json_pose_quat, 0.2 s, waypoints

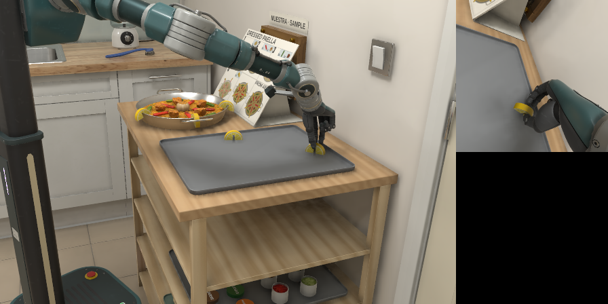R 516 -596 37, 5 -16 -99, 95 31 0, 22, tips 15 28 124, 24 66 125, 7 66 125, -10 40 66, -21 39 59. Base. Camera -541 -1327 519, 64 66 -38, 72 -69 1
{"arm": {"position": [0.516, -0.596, 0.037], "rotation": [0.066, 0.584, 0.807, -0.049], "gripper": 0.022, "thumb": [0.015, 0.028, 0.124], "index": [0.024, 0.066, 0.125], "middle": [0.007, 0.066, 0.125], "ring": [-0.010, 0.040, 0.066], "little": [-0.021, 0.039, 0.059]}, "base": [0.000, 0.000, 0.000]}

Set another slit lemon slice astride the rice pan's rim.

{"arm": {"position": [0.516, -0.596, 0.032], "rotation": [0.067, 0.584, 0.807, -0.050], "gripper": 0.019, "thumb": [0.015, 0.029, 0.124], "index": [0.024, 0.065, 0.125], "middle": [0.007, 0.065, 0.125]}}
